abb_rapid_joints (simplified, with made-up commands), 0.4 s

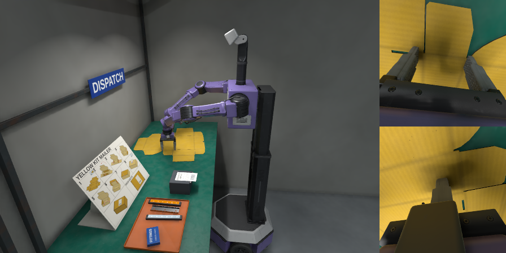R joints 88 27 59 71 -61 -70 55, 574 -184 15, 0 0 -100, 10 -100 0, 0. L joints 85 6 62 62 -60 -74 -9, 552 20 15, 0 0 -100, 100 10 0, 84. Torso joints 797. Base. Camera 162 1462 797, 14 -91 -38, -99 -14 -3
T_ROB_R: MoveAbsJ [88.3,26.8,58.7,70.8,-60.8,-69.9,55.3], v10, fine, tool0;
T_ROB_R: g_MoveTo 0.0;
T_ROB_L: MoveAbsJ [84.8,6.0,62.2,62.0,-60.0,-73.5,-8.9], v10, fine, tool0;
T_ROB_L: g_MoveTo 84.0;
Set_torso [796.8];
Set_base [0.0,0.0,0.0];

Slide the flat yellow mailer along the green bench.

T_ROB_R: MoveAbsJ [88.1,26.0,59.0,70.8,-60.8,-69.9,56.4], v40, fine, tool0;
T_ROB_R: g_MoveTo 10.0;
T_ROB_L: MoveAbsJ [84.9,6.9,62.2,62.6,-60.2,-73.4,-9.7], v80, fine, tool0;
Set_torso [795.9];
